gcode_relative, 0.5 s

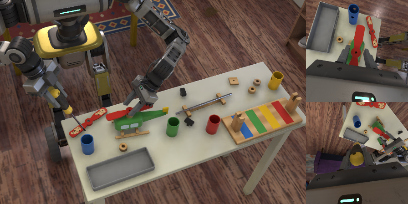R 457 -124 329, 27 37 -89, -72 69 6, 33. L 425 124 136, 3 -60 -80, -100 -4 0, 43. Base. Camera 1232 -174 1308, -55 27 -79, 36 93 7

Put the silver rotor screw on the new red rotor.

T1 G91 G1 X0.0 Y0.0 Z0.0 A0.0 B0.0 C0.0 S22.7
T2 G91 G1 X-46.0 Y-54.3 Z-7.1 A0.9 B0.2 C8.7 S22.7
